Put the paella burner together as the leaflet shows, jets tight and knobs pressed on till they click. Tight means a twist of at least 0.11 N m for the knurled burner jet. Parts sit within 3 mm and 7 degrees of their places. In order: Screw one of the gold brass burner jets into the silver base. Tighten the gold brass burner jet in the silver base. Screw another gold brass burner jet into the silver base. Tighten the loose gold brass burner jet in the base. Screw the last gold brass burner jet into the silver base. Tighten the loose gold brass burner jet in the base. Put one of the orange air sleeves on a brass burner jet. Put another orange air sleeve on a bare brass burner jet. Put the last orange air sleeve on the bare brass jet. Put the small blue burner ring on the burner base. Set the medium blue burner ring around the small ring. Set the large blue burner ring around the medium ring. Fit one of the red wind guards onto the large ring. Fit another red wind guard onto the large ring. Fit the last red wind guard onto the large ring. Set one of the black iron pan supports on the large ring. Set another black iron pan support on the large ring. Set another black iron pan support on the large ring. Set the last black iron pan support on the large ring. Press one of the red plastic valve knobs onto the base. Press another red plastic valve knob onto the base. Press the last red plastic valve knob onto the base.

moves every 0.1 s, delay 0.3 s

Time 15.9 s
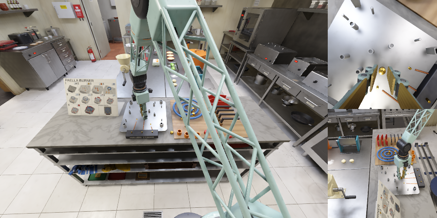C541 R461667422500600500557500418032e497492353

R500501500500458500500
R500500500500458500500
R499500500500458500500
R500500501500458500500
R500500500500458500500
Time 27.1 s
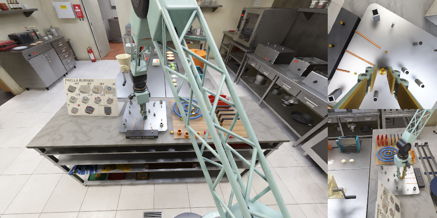C541 R461667422500600500448500585032e497493354

R500500500500458500500
R500500500500457500500
R500500500500457500500
R500500500500458500500
R500500500500463500500
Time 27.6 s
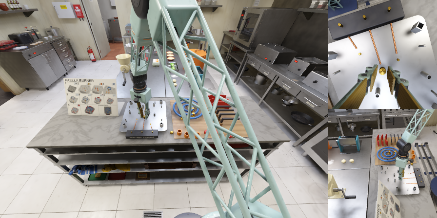C541 R461667422500600500403500525031e497493354

R500500500500477500500
hold
hold
R500500500500501500468
hold
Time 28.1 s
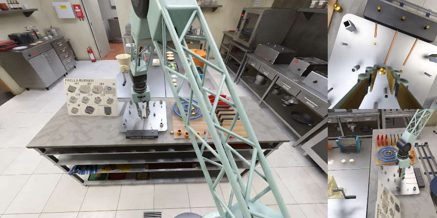C541 R461667422500600500403500474031e497493354

hold
hold
hold
hold
hold
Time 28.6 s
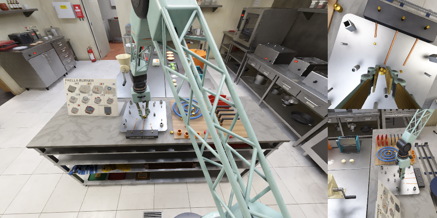C541 R461667422500600500403500475020e497493354

hold
R500500500500517500500
R500500500500534500500
R500500500500543500500
R500500500500543500500
R500500500500543500500
R500500500500542500500
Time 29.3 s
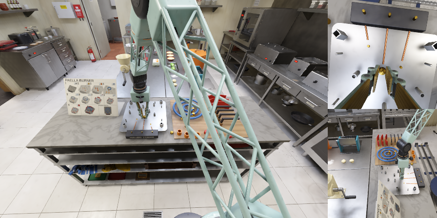C541 R461667422500600500401500513020e497493354

R501500500500543500500
R501500500500543500500
R501500500500543500500
R501500500500543500500
R501500500500543500500
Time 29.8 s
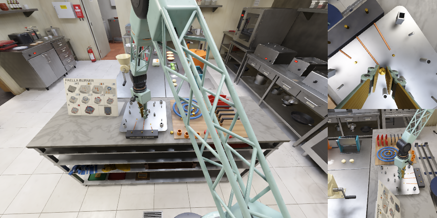C541 R461667422500600500438500579020e497493354

R501500500500543500500
R501500500500543500500
R501500499500543500500
R501500499500542500500
R501500499500543500500
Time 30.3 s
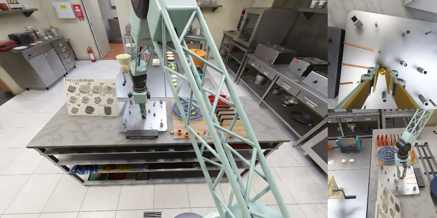C541 R461667422500600500511500599020e497493354

R501500499500543500500
R501500499500543500500
R501500499500543500500
R501499499499542499500
R501499499499542500500
